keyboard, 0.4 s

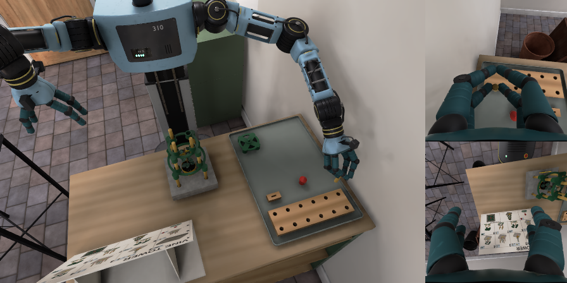R -440 505 453, 0 100 0, 99 0 16, 112, tips 19 -66 131, 19 66 131, -19 66 131, -19 -66 131. L 378 778 415, 27 70 -65, -92 1 -38, 0, tips 19 7 130, 19 -6 130, -19 -13 132, -19 11 132. Base. Camera 951, -5 81 59, 100 6 0

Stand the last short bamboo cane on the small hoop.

L> a54 r32 w15 e16
